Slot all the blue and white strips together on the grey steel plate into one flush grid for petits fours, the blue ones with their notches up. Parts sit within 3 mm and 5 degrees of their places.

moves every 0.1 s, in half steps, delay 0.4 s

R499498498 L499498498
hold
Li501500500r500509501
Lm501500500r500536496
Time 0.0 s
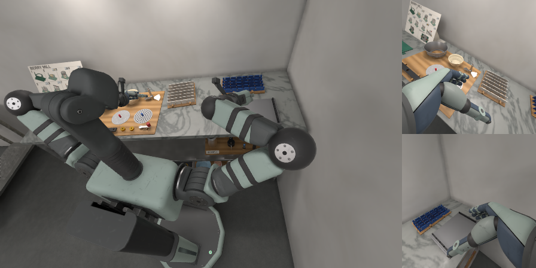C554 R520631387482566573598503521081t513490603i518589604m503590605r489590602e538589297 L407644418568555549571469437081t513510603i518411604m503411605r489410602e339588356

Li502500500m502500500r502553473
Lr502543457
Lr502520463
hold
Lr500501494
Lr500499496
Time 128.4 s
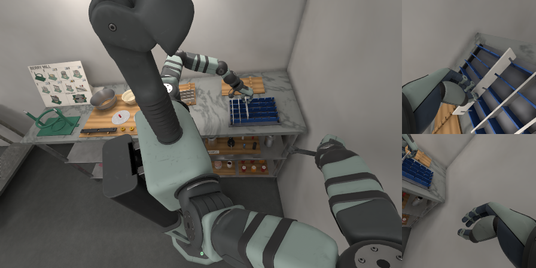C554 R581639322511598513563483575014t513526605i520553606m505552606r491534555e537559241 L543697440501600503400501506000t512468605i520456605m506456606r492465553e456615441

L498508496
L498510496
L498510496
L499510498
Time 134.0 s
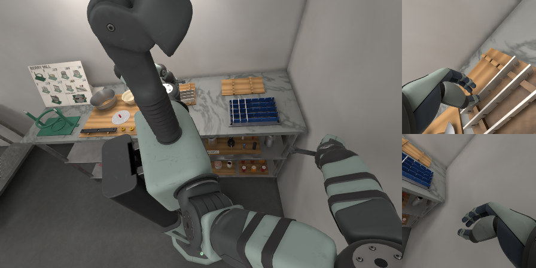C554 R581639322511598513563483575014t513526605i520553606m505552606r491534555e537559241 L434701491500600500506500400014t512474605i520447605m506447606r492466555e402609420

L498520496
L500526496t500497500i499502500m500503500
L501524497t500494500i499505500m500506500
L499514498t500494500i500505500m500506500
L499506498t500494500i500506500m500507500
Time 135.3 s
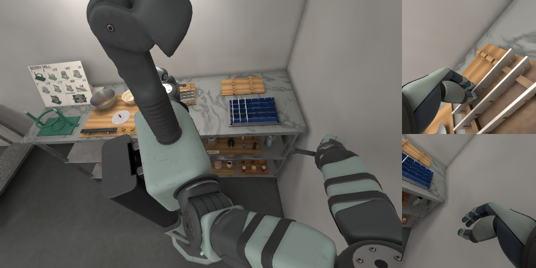C554 R581639322511598513563483575014t513526605i520553606m505552606r491534555e537559241 L434707491500600500506500400000t512468606i521455606m506455606r492466555e404611422

L498456496500498500500i500501500
L499442498t500496499
L499448498m500502499
L499466498t500497499r500500501
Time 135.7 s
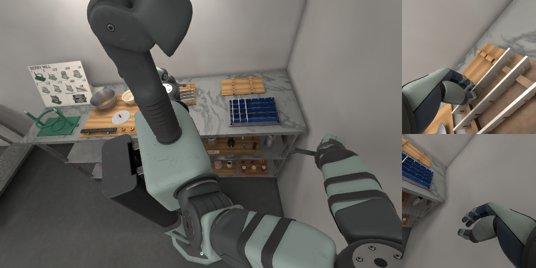C554 R581639322511598513563483575014t513526605i520553606m505552606r491534555e537559241 L434707491500600500506500400000t513467605i520454605m505455606r492466552e404611422

L501484497
hold
hold
hold
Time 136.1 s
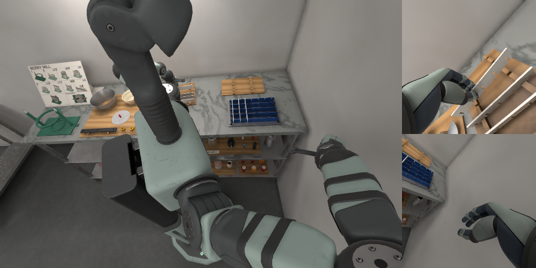C554 R581639322511598513563483575014t513526605i520553606m505552606r491534555e537559241 L434697490500600500507500400000t512467605i520453605m505455606r492466552e401608419

L506494495502504499500
L517492489502508499500
L545494478500520500500
L575494467500532500500
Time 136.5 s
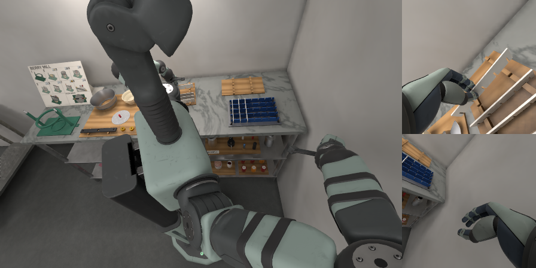C554 R581639322511598513563483575014t513526605i520553606m505552606r491534555e537559241 L434695490500600500507500400000t512467605i520454605m505455606r492466553e401607418

L598496458499542498500
L609498455501546497500
L612498451501548497500
L612498451501548497500
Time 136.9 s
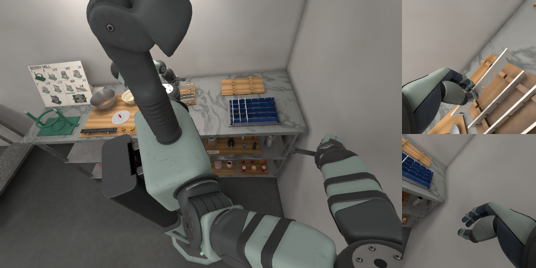C554 R581639322511598513563483575014t513526605i520553606m505552606r491534555e537559241 L438695488500600500500500400000t512467605i520454605m505455606r492466553e400607418

L610498452499548498500
L612498451499548498500
L612498451501548497500
L612498451501548497500
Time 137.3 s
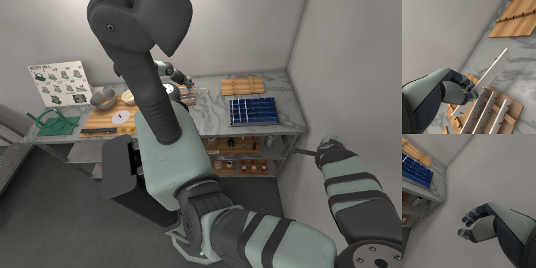C554 R581639322511598513563483575014t513526605i520553606m505552606r491534555e537559241 L460694479501600500469501405000t512467605i520454605m505455606r492466553e403607421

L613498453501548497500
L615498452500548500500
L612498451500548500500
L610498452501548497500
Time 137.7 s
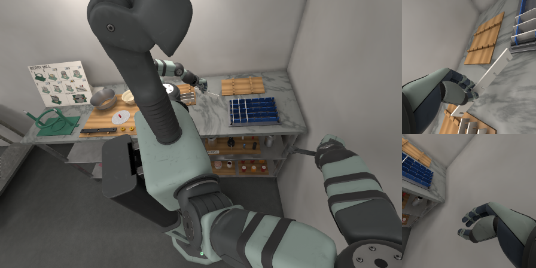C554 R581639322511598513563483575014t513526605i520553606m505552606r491534555e537559241 L484694469502600500438501421000t512467605i520454605m505455606r492466553e411609427

L612496451501548497500
L610496452501548497500
L610498452499548498500
L608500453499546498500
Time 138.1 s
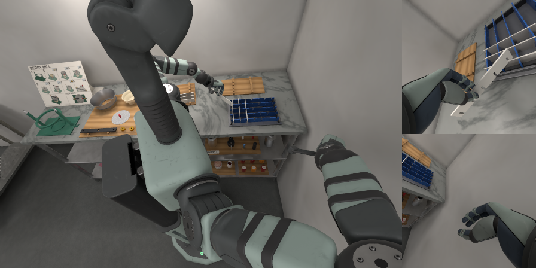C554 R581639322511598513563483575014t513526605i520553606m505552606r491534555e537559241 L507694459503600499415502447000t512467605i520454605m505455606r492466553e424612435

L600498458502542499500
L588500461502538499500
L565504470499528498500
L547508477499520498500
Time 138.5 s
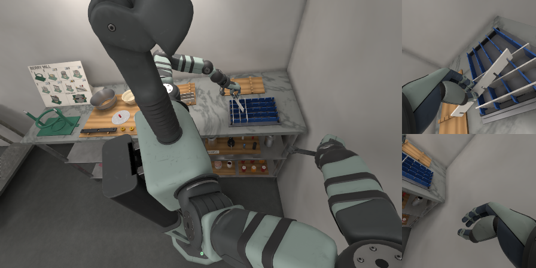C554 R581639322511598513563483575014t513526605i520553606m505552606r491534555e537559241 L531694449504600498402503480000t512467605i520454605m505455606r492466553e442614440

L524508486502512499500
L510506493
hold
hold
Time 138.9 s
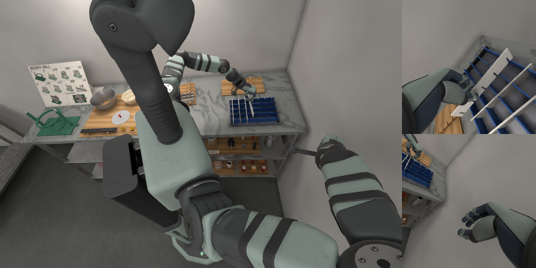C554 R581639322511598513563483575014t513526605i520553606m505552606r491534555e537559241 L549695441504600497400504507000t512467605i520454605m505455606r492466553e460616441

hold
hold
hold
hold
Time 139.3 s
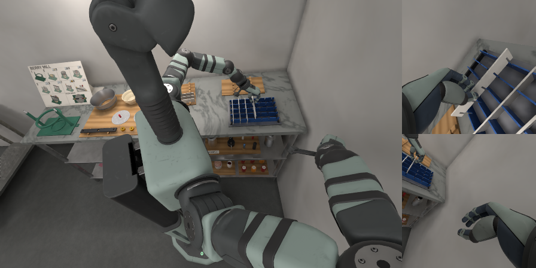C554 R581639322511598513563483575014t513526605i520553606m505552606r491534555e537559240 L553697440504600498401504513000t512467605i520454605m505455606r492466553e465617441

hold
L498500496
L498504496503500501500
L498508496504502500500
L498510496
L498510496
L499508498
L499508498e504512498
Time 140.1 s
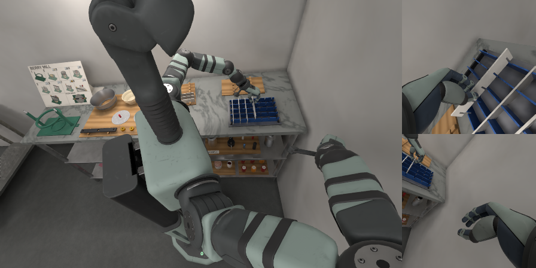C554 R581639322511598513563483575014t513526605i520553606m505552606r491534555e537559240 L553697440504600498401504512000t512467605i520454605m505455606r492466553e465617441

L499508498
L497510499
L499508498
L498510496
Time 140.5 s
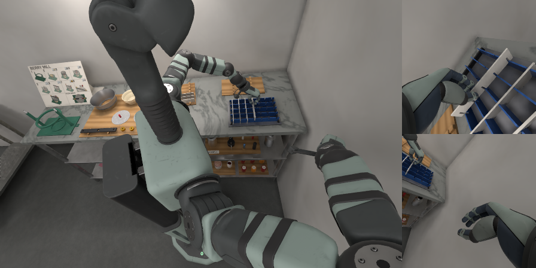C554 R581639322511598513563483575014t513526605i520553606m505552606r491534555e537559240 L553700440504600500401504513000t512467605i520454605m505455606r492466553e465618440

L498508496
L499508498498500501500
L499508498
L499508498497500499500
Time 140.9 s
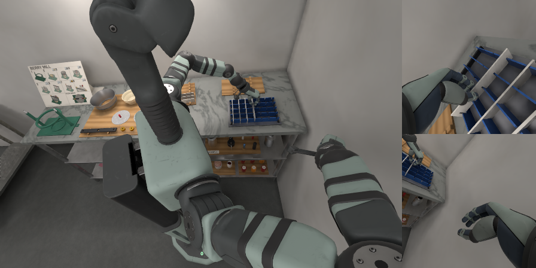C554 R581639322511598513563483575014t513526605i520553606m505552606r491534555e536559240 L553702440504600500401504513000t512467605i520454605m505455606r492466553e466620440

L497510499496498500500
L497510499
L499510498497500499500
L499508498
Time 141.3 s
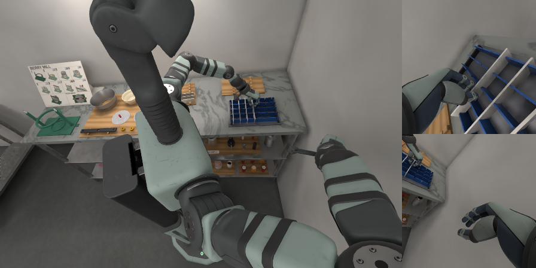C554 R581639322511598513563483575014t513526605i520553606m505552606r491534555e536559240 L553704440504600499401504513000t512467605i520454605m505455606r492466553e467620440

hold
hold
Lt500497499m500501499
L499500498t500499500i500501500m500501500
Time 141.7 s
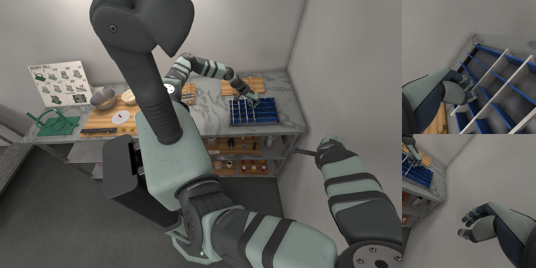C554 R581639322511598513563483575014t513526605i520553606m505552606r491534555e536559240 L553707440504600496401504513000t512467605i520454605m505455606r492466553e467622440

Lt500501500i500499500m500499500
L499498498
L499492498t500501500i500498500m500499500
L499482498t500501500m500498500
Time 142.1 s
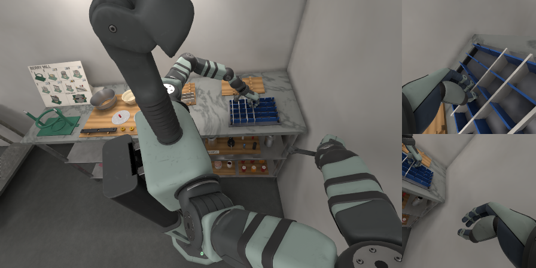C554 R581639322511598513563483575014t513526605i520553606m505552606r491534555e536559240 L553707440504600496401504513000t512467605i520454605m505455605r492466553e468622440

L497464499t500503500i500497500m500497500
L491450500500498500500t500506500i500494500m500493500r500500501
L474452506500490500500t500505500i500496500r500500502
L449466514501478502500
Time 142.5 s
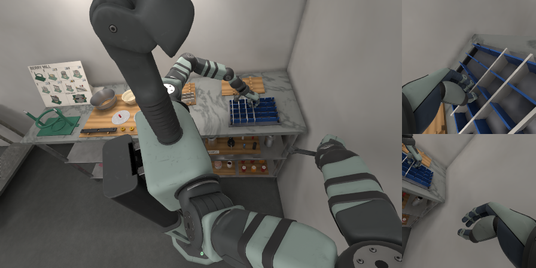C554 R581639322511598513563483575014t513526605i520553606m505552606r491534555e536559240 L553707440504600496401504513003t512469605i520453605m505454606r492466553e468622440

L417482525499466503500m500499500
L394492534498456501500r500500501
L381498539500452500500
L378500538501450502500
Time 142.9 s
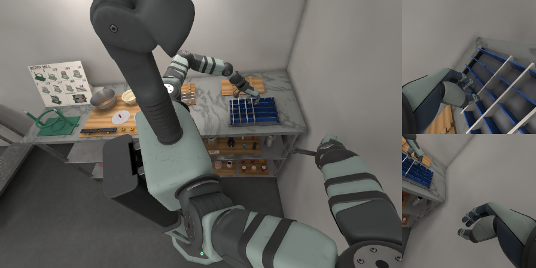C554 R581639322511598513563483575014t513526605i520553606m505552606r491534555e536559240 L551699441504600496401504510013t512473605i520448605m505448606r492466554e463618441

L378498538501448502500
L381498539501450502500e411484473
L379498540499450503500e420480468
L379498540499450503500e427478465
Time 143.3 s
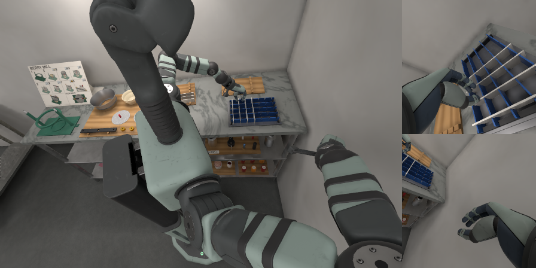C554 R581639322511598513563483576014t513526605i520553606m505552606r491534555e536559240 L531697448504600497402503481015t512474605i520448605m505447606r492466555e443615441

L381498539501450502500e435478463
L380500537501450502500e439484463
L380498537501450502500e445484460
L378498538501450502500
